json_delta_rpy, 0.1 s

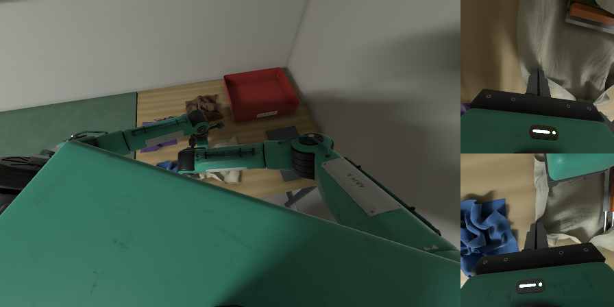R 362 258 37, 23 13 -96, 49 -87 0, 2. L 485 274 14, -1 0 -100, -87 -50 1, 2. Base. Head 18 62. Camera 116 23 780, 44 14 -88, 31 -95 0

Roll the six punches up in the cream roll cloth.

{"right": {"position": {"x": 0.3, "y": -0.3, "z": 4.0}}, "left": {"position": {"x": -0.7, "y": 2.5, "z": 4.0}, "grip": 0.01}}
